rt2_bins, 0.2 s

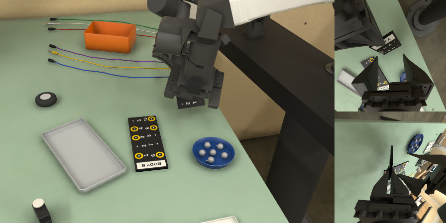R 427 -43 74, 33 55 -77, 11 78 61, 5. L 435 5 82, 0 -24 -97, -84 53 -13, 67. Camera 776 644 563, -32 -73 -60, -93 38 3

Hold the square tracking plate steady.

0 137 121 122 133 136 168 255 131 125 125 128 104 64 54
